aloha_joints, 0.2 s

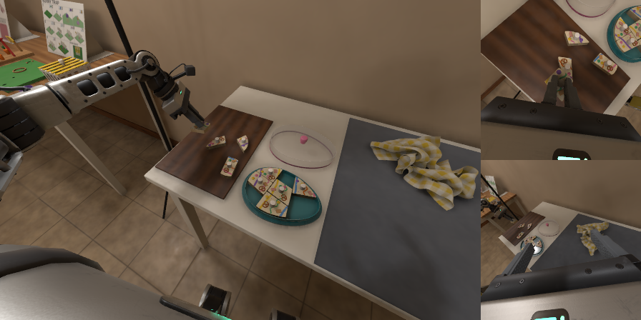R joints -15 60 72 120 -70 90 -15, 325 -406 385, 75 49 -44, 54 -84 0, 110. L joints 65 55 -66 74 -78 70 -58, 544 291 101, 19 -49 -85, -93 -37 0, 14. Torso joints 407. Base. Head 17 49. Camera 114 23 476, 62 19 -76, 29 -96 0
[1.134, 0.959, -1.158, 1.287, -1.354, 1.220, -1.005, 0.13, -0.255, 1.042, 1.263, 2.086, -1.217, 1.575, -0.268, 1.00, 0.407, 0.000, 0.000, 0.000, 0.294, 0.860]

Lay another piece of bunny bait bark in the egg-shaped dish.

[1.119, 1.002, -1.193, 1.512, -1.476, 1.082, -0.649, 0.08, -0.255, 1.041, 1.263, 2.086, -1.217, 1.575, -0.268, 1.00, 0.407, 0.000, 0.000, 0.000, 0.293, 0.860]
